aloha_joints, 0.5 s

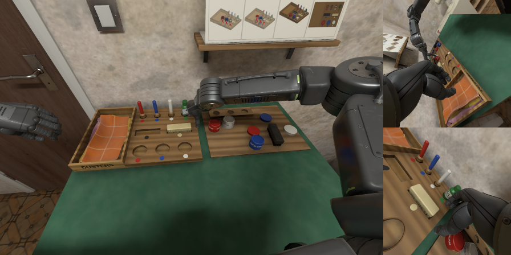R joints 104 40 -112 107 61 -57 70, 561 -111 889, 0 -1 -100, 98 18 0, 54, tips 13 6 105, 17 73 106, 3 72 105, -11 73 102, -23 74 92. L joints 94 78 -78 105 123 -77 -72, 455 300 1001, 28 -2 -96, 9 100 0, 19, tips 16 -28 105, 18 -60 105, 3 -60 105, -10 -61 102, -23 -62 92. Torso joints 627. Base. Head -12 46. Camera 133 -14 1298, 68 -14 -72, -20 -98 0
[1.640, 1.357, -1.366, 1.834, 2.153, -1.341, -1.262, 0.24, 0.016, -0.028, 0.105, 0.018, -0.060, 0.105, 0.003, -0.060, 0.105, -0.010, -0.061, 0.102, -0.023, -0.062, 0.092, 1.817, 0.690, -1.948, 1.875, 1.062, -1.000, 1.215, 0.67, 0.013, 0.006, 0.105, 0.017, 0.073, 0.106, 0.003, 0.072, 0.105, -0.011, 0.073, 0.102, -0.023, 0.074, 0.092, 0.627, 0.000, 0.000, 0.000, -0.202, 0.801]

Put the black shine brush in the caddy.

[1.639, 1.357, -1.367, 1.833, 2.152, -1.340, -1.263, 0.23, 0.016, -0.028, 0.105, 0.018, -0.060, 0.106, 0.003, -0.060, 0.105, -0.010, -0.061, 0.102, -0.023, -0.062, 0.092, 1.880, 1.088, -1.995, 1.929, 1.435, -0.769, 0.355, 0.67, 0.013, 0.005, 0.105, 0.017, 0.073, 0.106, 0.003, 0.072, 0.105, -0.011, 0.073, 0.102, -0.023, 0.075, 0.092, 0.627, 0.000, 0.000, 0.000, -0.201, 0.801]
